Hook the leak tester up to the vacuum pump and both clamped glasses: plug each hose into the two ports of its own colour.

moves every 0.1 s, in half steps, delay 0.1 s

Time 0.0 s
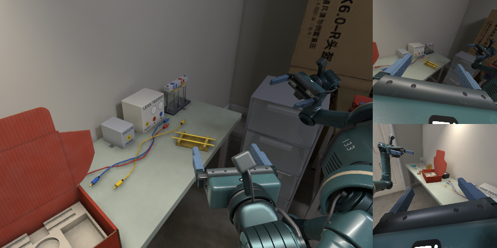C533 R590583426410506457457470585110e661640490 L529577343489507599599499512110e556646289

hold
R500496500 L500496500
R500484500e500484500 L500484500e500484500
R500470500e501470498 L500470500e502470501
R500458500e500458500 L500458500e500458500
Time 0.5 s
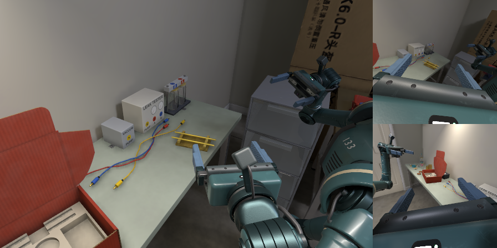C533 R590579426410506457457470585110e660636490 L529573343489507599599499512110e556642289

R500448500e493448503 L500450500e498450496
R500448500e493448503 L500448500e496448495
R500456500e497456501 L500456500e498456499
R500462500e500462500 L500462500e500462500
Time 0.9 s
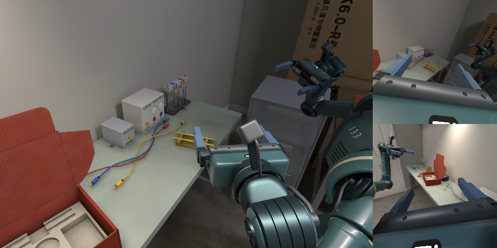C533 R590569426410506456457470585110e659625490 L529563343489507599599499512110e555632288

R500462500e500462500 L500462500e500462500
R500462500e501462498 L500462500e500462500
R500462500e501462498 L500462500e502462501
R500462500e501462498 L500462500e502462501
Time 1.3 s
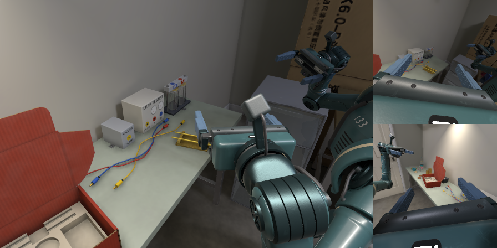C533 R590560426410506457457470585110e659617490 L529554343489507599599499512110e555623288

R500462500e503460499 L500462500e501462503
R500468500e507468497 L500468500e501468506
R500484500e508482498 L500482500e504482505
L500496500
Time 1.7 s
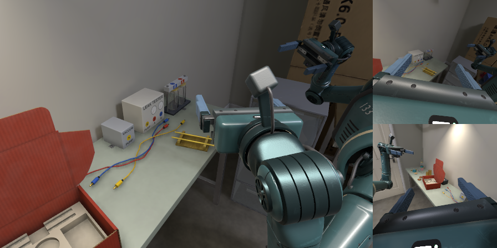C533 R590554426410506457457470585110e661610490 L529548343489507599599499512110e556617289

hold
hold
hold
hold
B504500500
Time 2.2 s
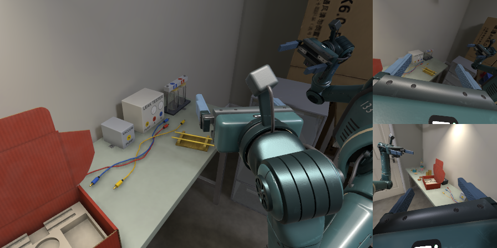C533 R590554426410506457457470585110e661610490 L529548343489507599599499512110e556617289

B513501500
B526502500
B539503500
B550504500
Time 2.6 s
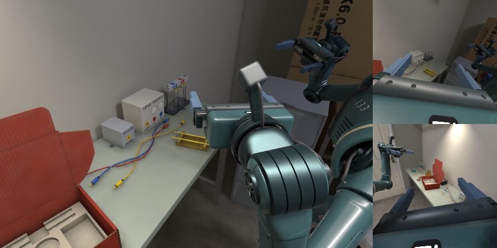C533 R586554429410506457457470585110e656610493 L525548346488507599599499512110e551617292

B557505500
B561505500
B562505500
B561505500
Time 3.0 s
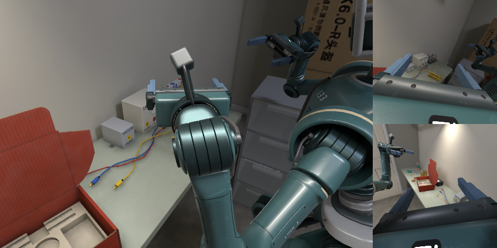C533 R565554442410506457457470585110e636610506 L504548359488507599599499512110e531617305

B557505500
B550504500
B540503500
B529502500
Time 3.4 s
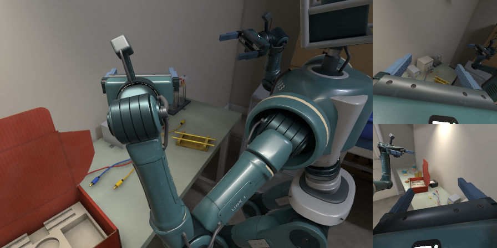C533 R544554456410507457457470585110e615610520 L483548373489507599599498512110e510617319

B516501500
hold
hold
hold
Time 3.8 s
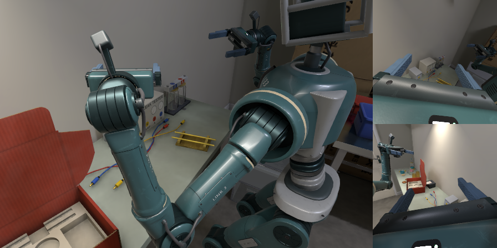C533 R537554461410507456457470585110e608610524 L476548378489507599599498511110e503617324

hold
hold
hold
R490502505496502495500 L497506505499494497460
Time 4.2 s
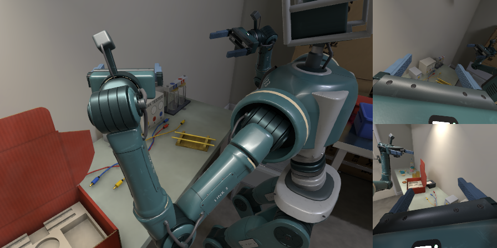C533 R538554460410506457457470585110e609610524 L476548378489507599599499512110e504617323

R474504511493506488500 L490514512499486494460
R458508518489510481500 L481526519499478490460
R447514523485514476500 L478534524499472487460
R442520527482516472500 L475536527497468486460
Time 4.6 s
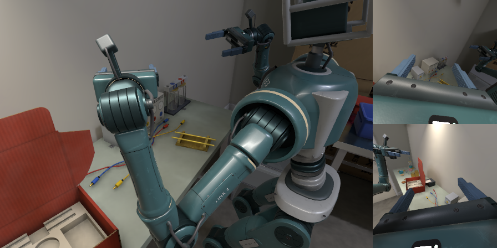C533 R532555463409512460458478588110e605608524 L474551380479508598598495521088e505619324

R441526529482516472500 L474538529498466484460
R440534526485518471500 L475538527500464486461
R442540524485518471500 L474538526500464486500
R446548525486520470500 L475540527498466484500
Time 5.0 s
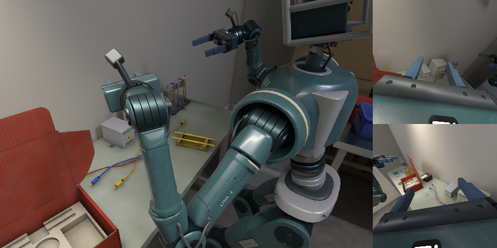C533 R519561468409527468467498594110e598605523 L469559386457513589588485545052e510624323

R452558523488522471500 L475540527498466484500
R453566522491522470500 L475540527498466484500
R455572521492522471500 L475540524498466484500
R460578522494524472500 L475542524498464484500
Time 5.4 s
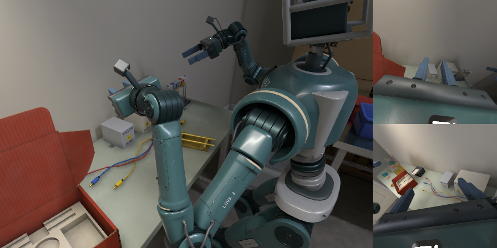C533 R508573473413544479483513598110e592604520 L463568392437520575571476566031e512625321

R464582522494526472500 L474542526498464484500
R467588522497526472500 L473542528498466484500
R471594522498528473500 L471542526498466484500
R478598524502528475500 L471544526498466484500e457446508
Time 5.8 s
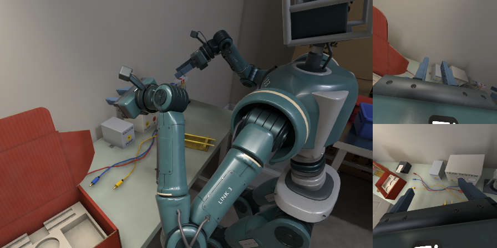C533 R499593479423564494508518598110e587606516 L457579398421531553545470584031e507615318

R481600526504528476500 L469546525498466484500e452454526
R484604525506528475500 L468548524499464483500e450476548
R488606526508530477500 L467548526499464483500e452502571
R493602526509528479500 L466550530498468484500e458506575
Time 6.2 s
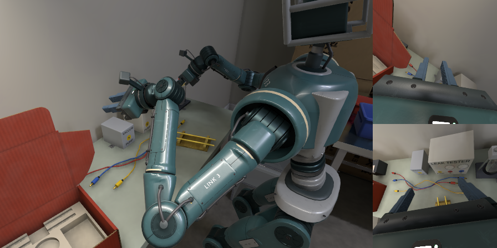C533 R495613484435575509529513595110e585610513 L451587403414540533520468593031e499609324

R495598526507528481500 L463552531496468483500e462496570
R500576519507522485500 L459554531496466483500e465490568
R501552513505514492500 L455556533498466484500e470488569
R500524507505506496500e498498499 L450558537498466484500e471482567
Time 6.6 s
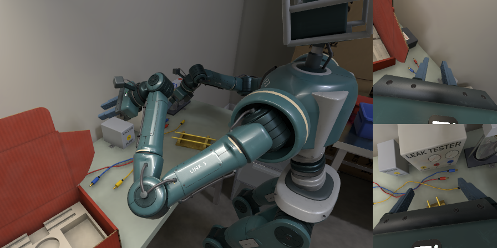C533 R494633489450583526548502588110e583614509 L442598409414550509492469595031e490609339

R501508503501502498500e498494503 L443562537496466483500e473476568
L439566535498468484500e477472566
L441570533498468484500e481472566
L449570527499466483500e486474570
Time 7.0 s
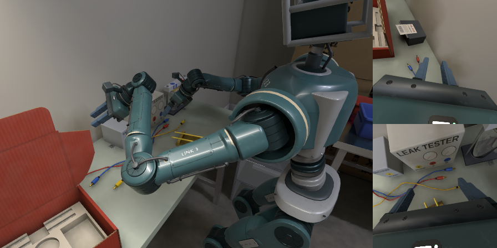C533 R494637490452583528551500586110e583614509 L428613417422560484461474588031e483603358

L464572519499466483500e492480568
L479574510498468484500e495484559
L491574503498468484500e499490557
L501570498499466483500e502490552
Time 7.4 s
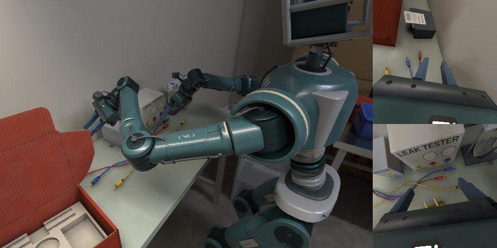C533 R494637490452583528551500586110e583614509 L421626420434567466439480577031e482599369

L510572495499466483500e503490550
L516570489498466484500e505492544
L524570485498466484500e507500540
L528566482498468484500e508504536
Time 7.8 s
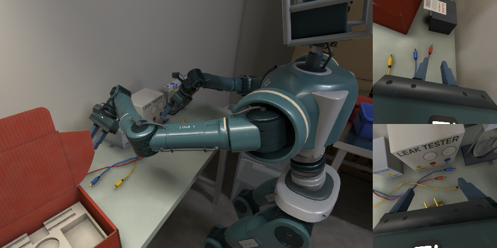C533 R494637490452583528551500586110e583614509 L423642419454573450420489559031e483597380

L531562482498470484500e511510531
L526546486499476487500
L521534490498482492500
L510516495
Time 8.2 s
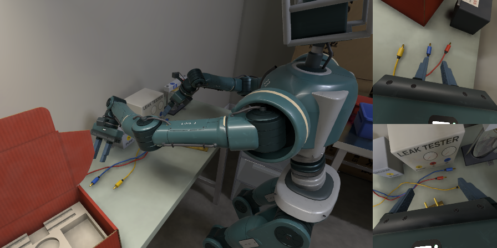C533 R494636490452583528551500586110e583614509 L429654415474576441408499539031e485599387

L503506499501498498500
hold
hold
L498506489
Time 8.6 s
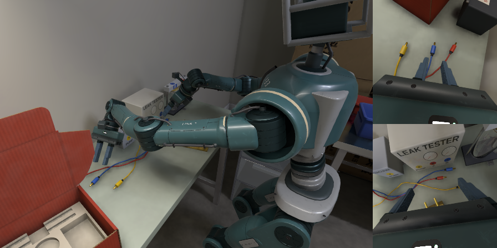C533 R494637490452583528551500586110e583614509 L430656414477577440406500535031e486600388

L493514474500502500500
L491524459500504500500
L489532450
L490536456500502500500
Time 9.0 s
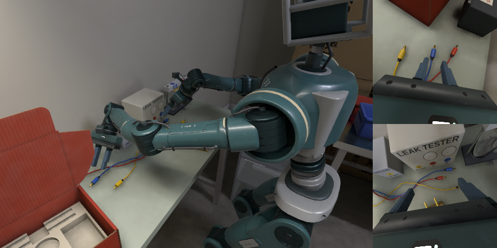C533 R494637490452583528551500586110e583614509 L429659409477577440407500537031e485602383

L492536468500502500500
L496532483
L498528492
L499516497
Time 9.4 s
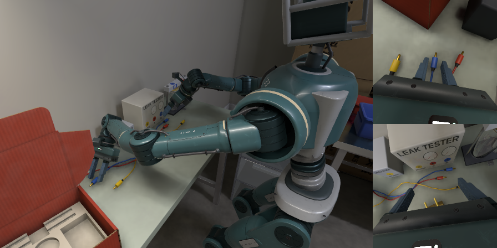C533 R494637490452583528551500586110e583614509 L427667402476577440408500538031e485605377

hold
hold
L501506498
L501500498503502499469
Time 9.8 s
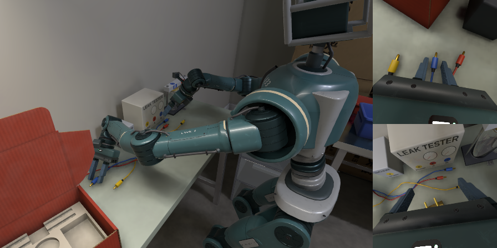C533 R494636490452583528551500586110e583614509 L427667402475576440407500538031e485605378

hold
L500500500500500500500
hold
hold
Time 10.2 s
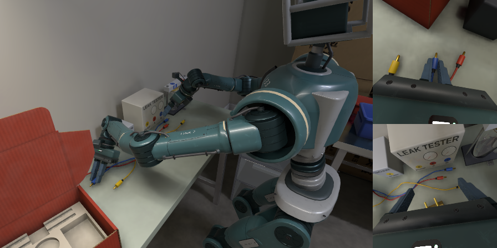C533 R494637490452583528551500586110e583614509 L427667401475577441408500538013e485605376

hold
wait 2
L503480502
L505458503500502500500
L505432503499506502500
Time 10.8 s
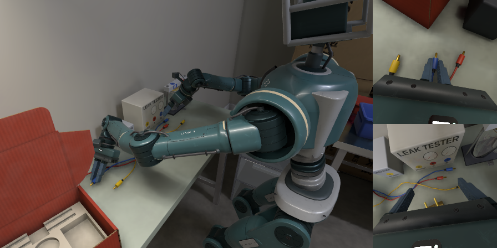C533 R494637490452583528551500586110e583614509 L428666402475577441408500539013e484604376

L502412504497510505500
L498396503492518509500e482440472
L496392500488526511500e482422469
L494388498489530514500e486422467
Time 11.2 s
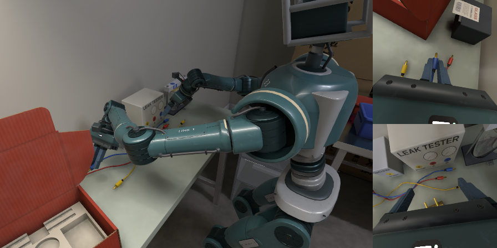C533 R494637490452583528551500586110e583614509 L428645403465573441413497549013e480591368

L491388499489532514500e492422464
Re498500499 L491390499487532513500e498422470
L492388502487532513500e501432472
L493386503489532514500e506432468
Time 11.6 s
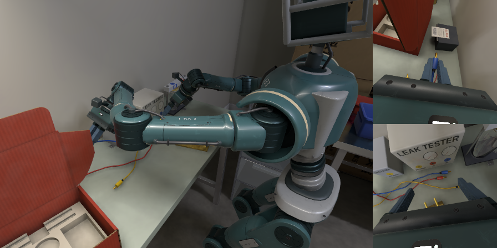C533 R494637490452583528551500586110e583614509 L426624403446564445425494566013e479578362

L492388502489532514500e509436468
L492392505490532515500e511448469
L491396506490532515500e513458461
L494402506490534515500
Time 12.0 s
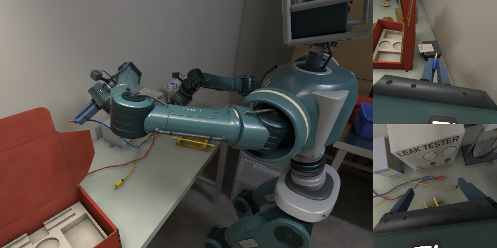C533 R494637490452583528551500586110e583614509 L425596404426552458447494585013e482563353

L494408506491534513500
L493416507492534512500
L495424508493536510500
L496432509495536511500
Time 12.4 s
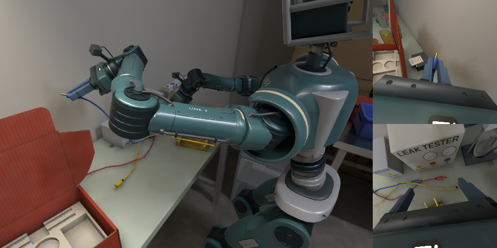C533 R494637490452583528551500586110e583614509 L423579405414544473468496595013e484559346

L498440511495536511500
L497450512496536509500
L497456512497538508500
L500468512498538506500
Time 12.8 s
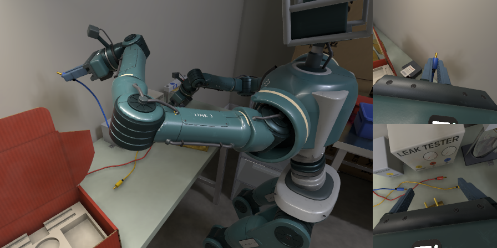C533 R494637490452583528551500586110e583614509 L423566407407536496495498600012e487559337

L501474513500538504500
L503486514499536502500
L503494514500534500500
L502498508502522501500
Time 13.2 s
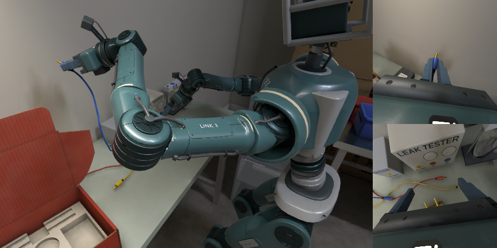C533 R494637490452583528551500586110e583614509 L423560410409534525526500597012e492563326

hold
hold
hold
L513512501499496494500
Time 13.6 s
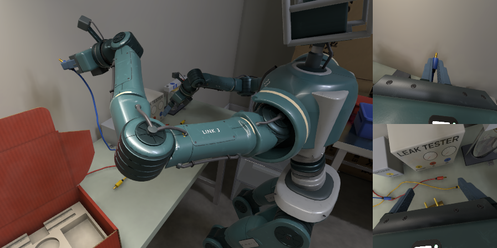C533 R494637490452583528551500586110e583614509 L423560411411533531533499595012e492564325

L529526502498492492500
L551540506499486487500
L564554508499480483500
L573562509499476480500
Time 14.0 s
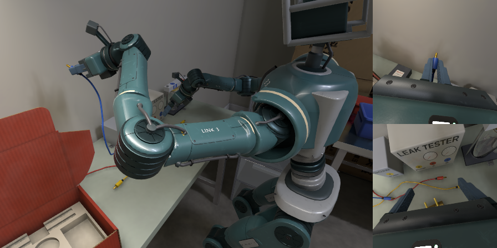C533 R494637490452583528551500586110e583614509 L429565412411538526527498596012e491563327

L577566509498476477500e485480538
L580568509498476477500e485478545
L580566509498476477500
L582568510499476476500
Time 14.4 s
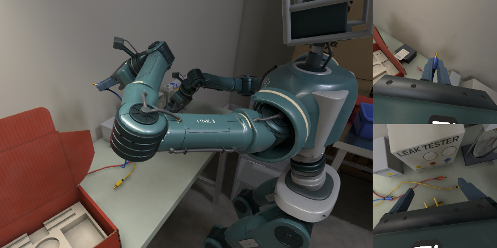C533 R494637490452583528551500586110e583614509 L448581414416553508507495600012e487559337

L582568510499476476500
L583566511498476477500e486482562
L583566511498478477500e495466566
R500500500 L579562511498478477500e504454564
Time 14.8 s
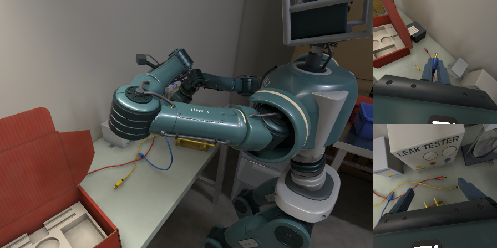C533 R494637490452583528551500586110e583614509 L466595417426567494488497599012e484555351

L573558509499478480500e509452563
L558544506498482484500e509460549
L540530504500488488500e509472534
L521516501e506484516
